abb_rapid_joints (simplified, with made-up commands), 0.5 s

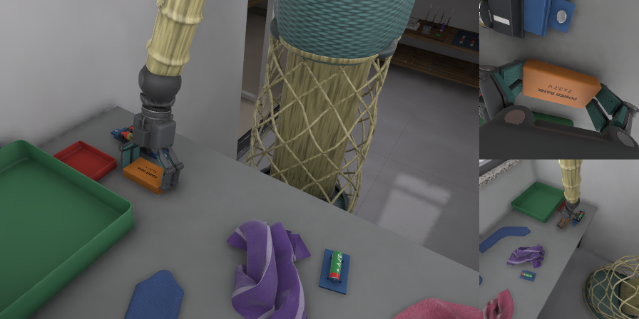R joints 117 -11 -16 121 -39 23 57, 618 -306 12, 26 -7 -96, 25 97 0, 112. Torso joints 740. Camera 1203 76 626, -75 -21 -63, -32 95 6
MoveAbsJ [117.0,-11.2,-16.2,121.5,-38.7,23.5,57.5], v10, fine, tool0;
g_MoveTo 112.0;
Set_torso [739.9];

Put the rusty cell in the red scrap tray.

MoveAbsJ [122.6,-9.7,-15.2,124.3,-41.2,20.4,57.3], v100, fine, tool0;
g_MoveTo 88.0;
